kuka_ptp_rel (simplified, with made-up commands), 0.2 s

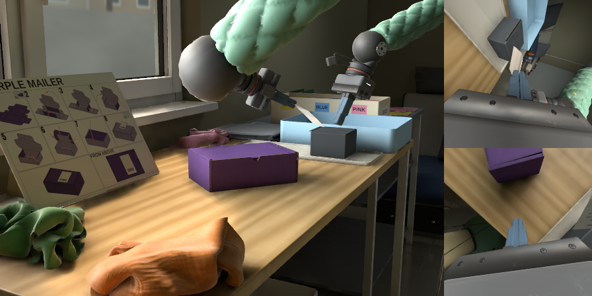R joints 79 32 -115 116 61 -43 10, 581 43 140, 4 43 -90, 99 -11 0, 0. L joints 37 36 -52 88 113 -66 9, 746 75 171, -19 -88 -43, -11 -41 90, 0. Torso joints 856. Base. Camera -462 1002 338, 85 -49 -19, -50 -87 0

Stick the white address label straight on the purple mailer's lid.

R: PTP_REL {A1 0.01, A2 -0.02, A3 -0.01, A4 -0.07, A5 0.10, A6 0.04, A7 -0.09}
L: PTP_REL {A1 -5.88, A2 6.42, A3 1.71, A4 8.62, A5 -2.41, A6 13.76, A7 6.93}
